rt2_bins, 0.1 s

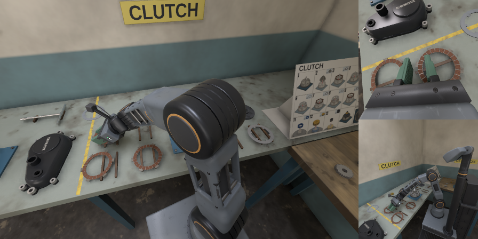R 470 277 53, 31 74 -60, 93 -38 1, 30. Base. Head -23 46. Camera 14 135 521, 64 -28 -72, -39 -92 0

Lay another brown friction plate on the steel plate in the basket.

0 128 129 123 129 130 130 175 128 128 128 128 128
